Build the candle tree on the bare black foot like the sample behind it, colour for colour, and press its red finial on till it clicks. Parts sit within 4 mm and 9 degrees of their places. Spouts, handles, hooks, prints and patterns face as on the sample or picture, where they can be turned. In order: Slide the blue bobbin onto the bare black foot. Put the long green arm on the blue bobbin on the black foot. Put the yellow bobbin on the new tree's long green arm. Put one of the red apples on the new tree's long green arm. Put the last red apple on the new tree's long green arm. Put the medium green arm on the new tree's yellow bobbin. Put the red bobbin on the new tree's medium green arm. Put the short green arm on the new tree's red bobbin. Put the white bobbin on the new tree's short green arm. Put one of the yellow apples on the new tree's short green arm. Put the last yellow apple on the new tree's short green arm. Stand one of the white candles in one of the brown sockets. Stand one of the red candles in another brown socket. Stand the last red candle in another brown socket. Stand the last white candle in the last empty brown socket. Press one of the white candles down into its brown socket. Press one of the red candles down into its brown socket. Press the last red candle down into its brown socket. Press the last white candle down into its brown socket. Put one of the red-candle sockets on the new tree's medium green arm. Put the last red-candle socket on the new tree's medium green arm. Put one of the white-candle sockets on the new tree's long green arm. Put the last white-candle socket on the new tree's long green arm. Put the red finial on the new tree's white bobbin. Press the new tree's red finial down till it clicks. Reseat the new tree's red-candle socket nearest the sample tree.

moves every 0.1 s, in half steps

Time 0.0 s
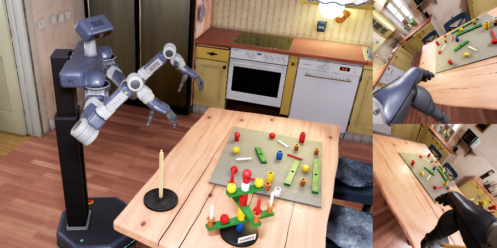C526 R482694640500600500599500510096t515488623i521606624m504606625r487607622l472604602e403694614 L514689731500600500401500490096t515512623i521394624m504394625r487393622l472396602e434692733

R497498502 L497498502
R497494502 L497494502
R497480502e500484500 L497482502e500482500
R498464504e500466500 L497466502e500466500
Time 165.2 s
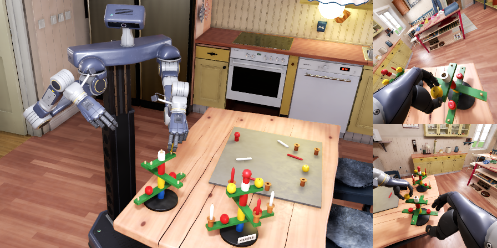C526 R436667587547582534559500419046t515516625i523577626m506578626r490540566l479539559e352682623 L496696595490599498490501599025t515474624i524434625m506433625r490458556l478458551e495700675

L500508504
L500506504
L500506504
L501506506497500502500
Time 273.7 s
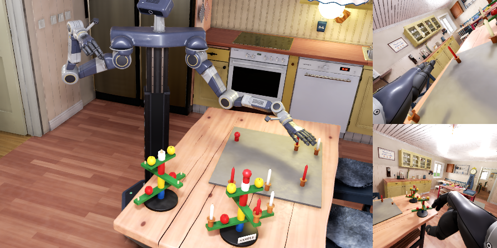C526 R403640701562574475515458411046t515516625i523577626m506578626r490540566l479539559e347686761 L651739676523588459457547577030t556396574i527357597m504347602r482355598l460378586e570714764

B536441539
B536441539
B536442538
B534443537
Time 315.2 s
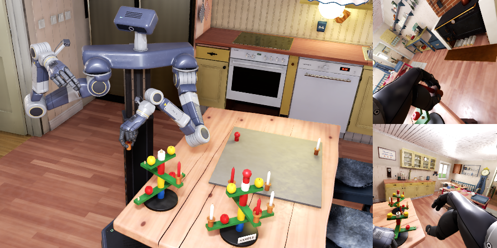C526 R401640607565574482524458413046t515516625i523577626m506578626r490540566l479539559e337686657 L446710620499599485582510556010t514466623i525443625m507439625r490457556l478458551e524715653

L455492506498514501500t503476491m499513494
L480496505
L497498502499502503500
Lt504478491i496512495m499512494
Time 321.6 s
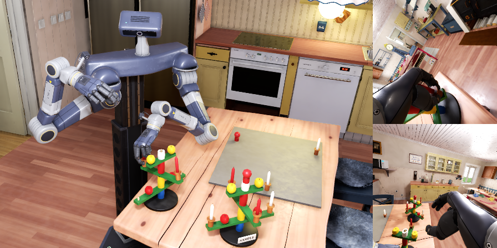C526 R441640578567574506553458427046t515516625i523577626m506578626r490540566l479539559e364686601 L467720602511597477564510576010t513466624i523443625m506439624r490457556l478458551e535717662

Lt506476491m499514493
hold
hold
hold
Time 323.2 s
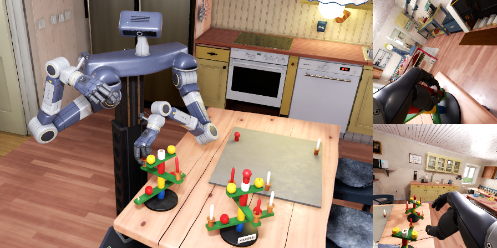C526 R441640578567574506553458427046t515516625i523577626m506578626r490540566l479539559e364686601 L467720602511597477564510576010t515467624i524444624m506440624r490457556l478458551e535717662

hold
hold
hold
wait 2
L501500502504500502500
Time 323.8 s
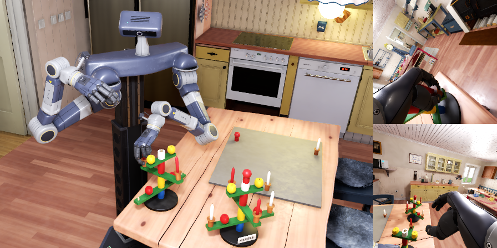C526 R441640578567574506553458427046t515516625i523577626m506578626r490540566l479539559e364686601 L467720602511597477564510576010t515467624i524444624m506440624r490457556l478458551e535717662

L503496501506500506500
L503494501506502506500
L503492501504502507500
L503490501504500507500
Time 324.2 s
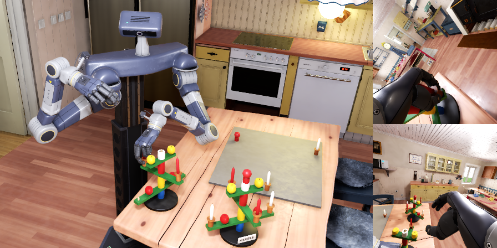C526 R441640577567574506553458427046t515516625i523577626m506578626r490540566l479539559e364686601 L467718602507598481564510576010t515467624i524444624m506440624r490457556l478458551e536716662

L503490501506500506500
L501490502506502506500
L501490502503502505500
L501492502502500503500
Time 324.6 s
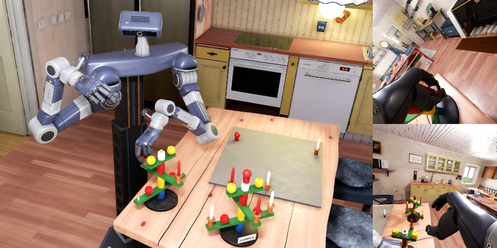C526 R441640577567574506553458427046t515516625i523577626m506578626r490540566l479539559e364686601 L468717601503599485565510576010t515467624i524444624m506440624r490457556l478458551e536715661

hold
L500498504
hold
Lt502481493i497508497m500511495r500499500
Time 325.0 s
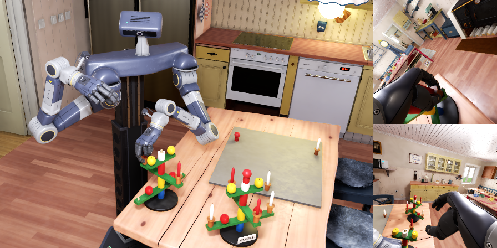C526 R441640578567574506553458427046t515516625i523577626m506578626r490540566l479539559e364686601 L468716601502599485564510576010t515466624i524444624m506440624r490457556l478458551e536715661

Lt502482494i497507498m500510496
Lt501491498i499504499m500505498
Lt500499500i501501500m500501500r500501500
Lt500501500i501499500m500499500
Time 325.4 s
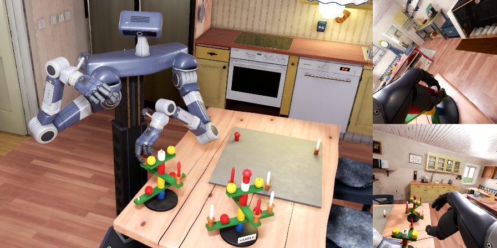C526 R441640578567574506553458427046t515516625i523577626m506578626r490540566l479539559e364686601 L468716601502599485564510576013t515469624i525443625m506439625r490457556l478458551e536715661

Lt500502499i500498499m500498499
Lt500503499i500496499m500497499
Lt500507500i501490500m500492500r500501502l500501501
Lt500510501i500487501m500488501r500503503l501503503
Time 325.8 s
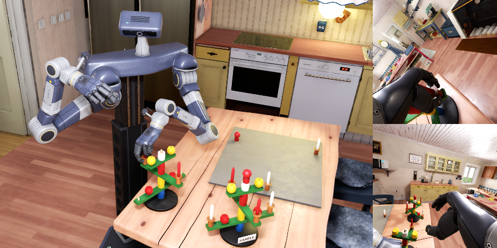C526 R441640578567574506553458427046t515516625i523577626m506578626r490540566l479539559e364686601 L468716601502599485564510576025t515474624i525435624m506432624r490459557l478459552e536715660

Li499489501m500493501r500501506l500502505
Lr500501504l500501503
Lr500500503l500500502
Lr500500502l500499503
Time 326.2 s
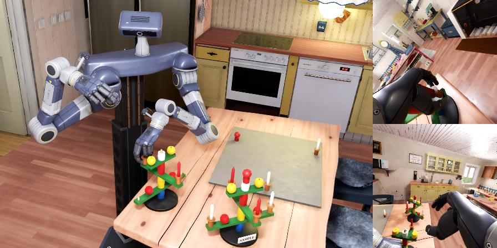C526 R441640578567574506553458427046t515516625i523577626m506578626r490540566l479539559e364686601 L468716601502599485564510576038t514480625i524427625m506427625r490460562l478461556e536715661

Lt501500500r500500502
Lm500499500r500500502
Lr500500502l501500501
Lr500500502
hold
Lr500500501l500501501
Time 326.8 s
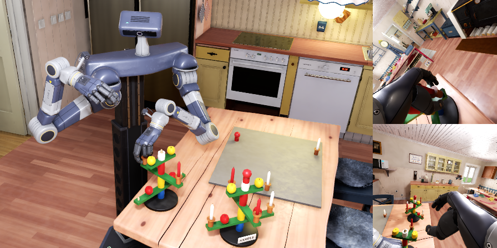C526 R441640578567574506553458427046t515516625i523577626m506578626r490540566l479539559e364686601 L468716601502599485564510576039t515480624i524427625m506426625r490460565l479460559e536715661

L500488504t500503500i500496500m500497500
L500466507
L499446510
L502432511
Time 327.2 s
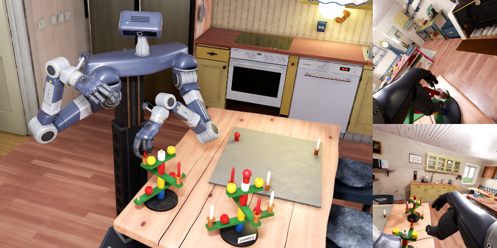C526 R441640578567574506553458427046t515516625i523577626m506578626r490540566l479539559e364686601 L468708603502599485564510576045t515483624i524423625m507423625r490460566l479461559e536712656

L513422506e509446457
L531412497500498500500
L554414488502496499500
L573428481502496499500
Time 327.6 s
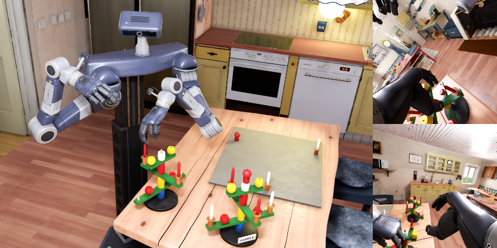C526 R441640577567574506553458427046t515516625i523577626m506578626r490540566l479539559e364686601 L476689600503599486563509577045t515483624i524423625m507423625r490460566l479461559e539699648

L587446477503496501500
L598462476503494501500
L603474477502494499500
L605484480502494499500
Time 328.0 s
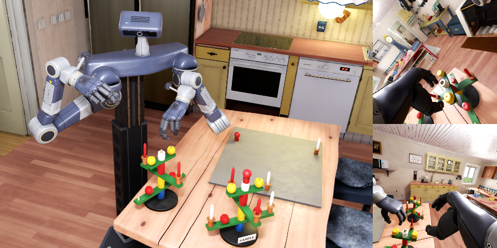C526 R441640578567574506554458427046t515516625i523577626m506578626r490540566l479539559e364686601 L498682594503599488560508580045t515483624i524423625m507423625r490460566l479461559e547694650

L605492483502494499500
L607498487502494499500
L607504491502494499500
L607510496502492499500
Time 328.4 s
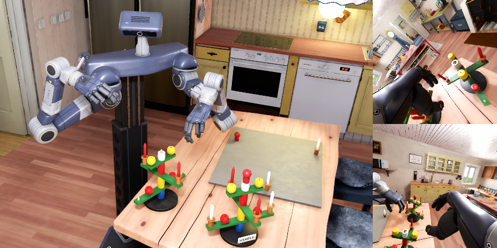C526 R441640578567574506553458427046t515516625i523577626m506578626r490540566l479539559e364686601 L522682591504599490556506583045t515483624i524423625m507423625r490460566l479461559e555694657

L605516499502492499500e533504539
L605520504502494499500
L606524508502494499500
L603528512502494499500
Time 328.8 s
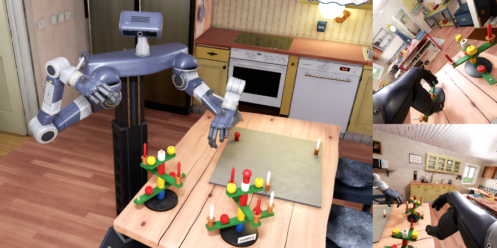C526 R441640578567574506553458427046t515516625i523577626m506578626r490540566l479539559e364686601 L545687591505600492552505585045t515483624i524423625m507423625r490460566l479461559e561695665

L600532514502494499500
L600536519502494499500
L598540522502494499500
L596544526502494499500
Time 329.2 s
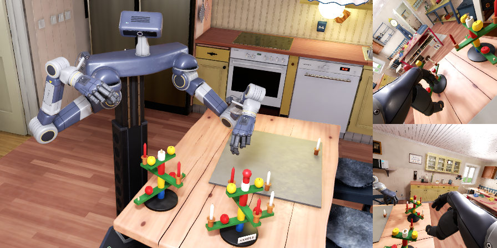C526 R441640578567574506553458427046t515516625i523577626m506578626r490540566l479539559e364686601 L567696595505600493548503588045t515483624i524423625m507423625r490460566l479461559e565697672

L592548528502494499500
L589552530500494500500
L584558531500494500500
L580564531502494499500
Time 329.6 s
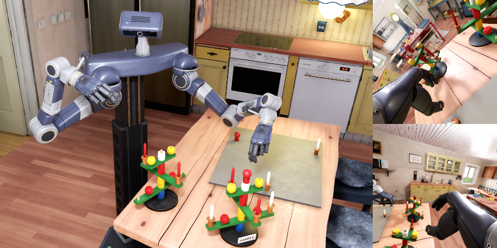C526 R441640578567574506553458427046t515516625i523577626m506578626r490540566l479539559e364686601 L587708601505600495544503590045t515483624i524423625m507423625r490460566l479461559e567700679

L573570531502496499500e506508529
L566576532502496499500
L557582528
L543586521500498500500
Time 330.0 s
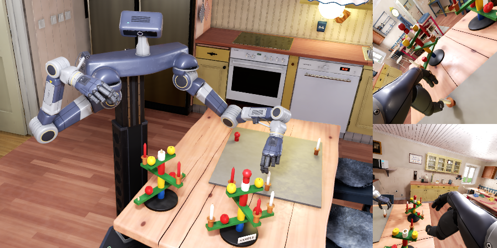C526 R441640578567574506554458427046t515516625i523577626m506578626r490540566l479539559e364686601 L601726607505600496542501591045t515483624i524423625m507423625r490460566l479461559e567703685

L527578514
L512558509501498497500
L503534505
L499512503
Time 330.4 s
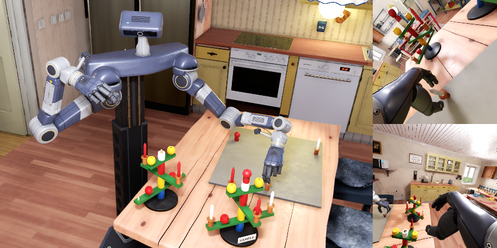C526 R441640578567574506554458427046t515516625i523577626m506578626r490540566l479539559e364686601 L604738608506600496541501591045t515483624i524423625m507423625r490460566l479461559e565706686

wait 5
L498498501
hold
hold
hold
